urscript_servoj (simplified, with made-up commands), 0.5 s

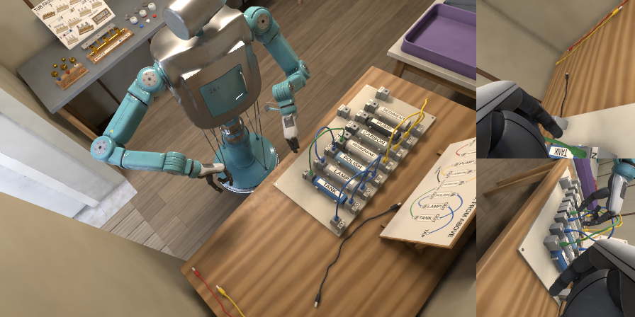R joints 60 68 -63 119 83 -44 -56, 469 -219 193, 53 -1 -85, 1 100 -1, 18, tips 15 24 124, 15 70 125, 7 43 74. L joints 28 21 -35 126 11 -81 11, 481 101 174, 33 6 -94, -82 52 -25, 17, tips 15 -24 124, 16 -69 125, 6 -43 74. Torso joints 359. Base. Camera 937 -219 1147, -49 9 -87, 51 84 -20
right: servoj([1.0458, 1.1897, -1.1023, 2.0803, 1.4449, -0.7626, -0.9724])
right: rq_move(208)
right: set_thumb([0.015, 0.024, 0.124])
right: set_index([0.015, 0.070, 0.125])
right: set_middle([0.007, 0.043, 0.074])
left: servoj([0.4904, 0.3727, -0.6074, 2.1930, 0.1936, -1.4123, 0.2004])
left: rq_move(210)
left: set_thumb([0.015, -0.024, 0.124])
left: set_index([0.016, -0.069, 0.125])
left: set_middle([0.006, -0.043, 0.074])
set_torso([0.359])
set_base([0.000, 0.000, 0.0000])

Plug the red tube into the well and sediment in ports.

right: servoj([1.0485, 1.1872, -1.1020, 2.0849, 1.4389, -0.7671, -0.9633])
right: rq_move(209)
right: set_middle([0.006, 0.044, 0.074])
left: servoj([0.4857, 0.3779, -0.6035, 2.1969, 0.1966, -1.4076, 0.2002])
left: set_index([0.015, -0.069, 0.125])
set_base([0.015, -0.069, -0.2412])
